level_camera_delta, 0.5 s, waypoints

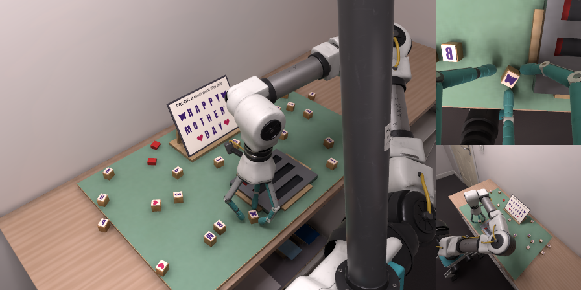R 83 742 585, 0 100 0, 96 0 28, 39, tips 0 -26 199, 22 13 200, -22 13 200. Base. Camera 780, 0 66 75, 100 0 0

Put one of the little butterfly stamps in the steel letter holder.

R500505499500500500493t500505500i495497500m505497500 B500500500
